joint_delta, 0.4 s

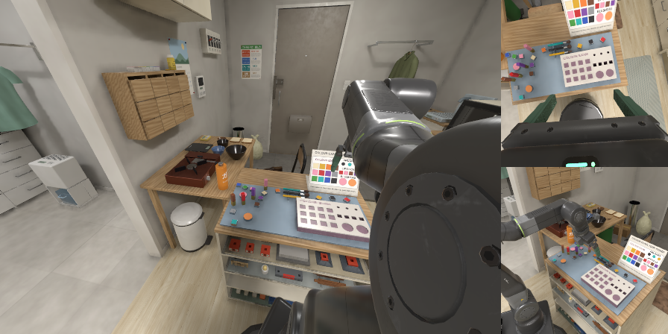R joints -16 -4 86 1 76 -3, 424 42 371, 35 12 -93, 33 -94 0, 110. Torso joints 335. Base. Camera -98 52 639, 69 50 -52, 58 -81 0

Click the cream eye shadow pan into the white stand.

R386573534451435689452 B500500500
